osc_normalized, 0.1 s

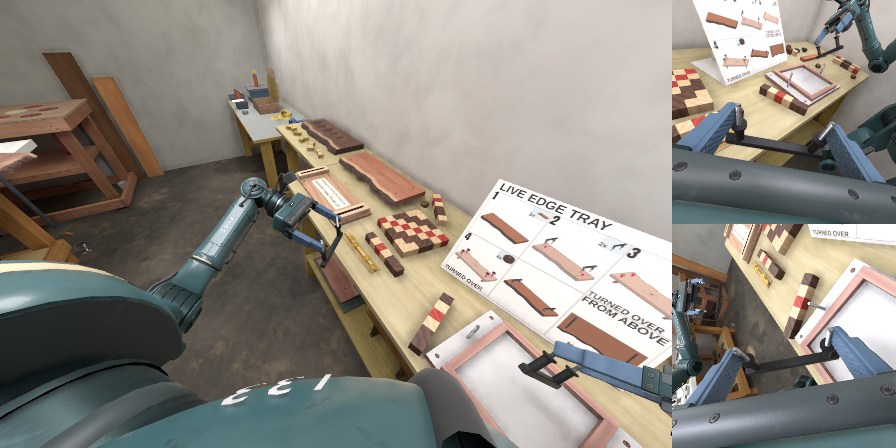R 346 -254 210, 43 69 -58, 29 -71 -64, 100. L 470 200 200, -1 -96 -29, -100 0 3, 101. Base. Camera 108 32 575, 70 28 -66, 38 -93 0

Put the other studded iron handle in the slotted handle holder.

[0.044, 0.112, -0.002, -0.043, -0.128, 0.191, -0.67, 0.000, 0.000, 0.000, 0.000, 0.000, 0.000, -0.67, 0.000, 0.000, 0.000]
